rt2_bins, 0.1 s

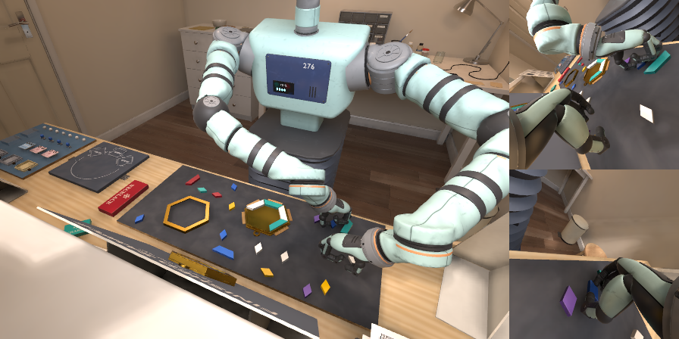R 360 207 7, -2 2 -100, -58 81 3, 6, tips 15 26 90, 15 51 91, 5 37 59. L 513 236 54, 0 -4 -100, 21 98 -4, 16, tips 14 -20 91, 14 -59 92, 5 -37 63. Base. Camera 891 210 543, -74 -33 -59, -41 91 1

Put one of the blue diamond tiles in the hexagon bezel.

0 128 128 129 128 128 128 255 128 128 128 128 128 128 128 128 128 128 128 128 128 128 128 204 128 128 128 128 128 128 128 128 128 128 128 128
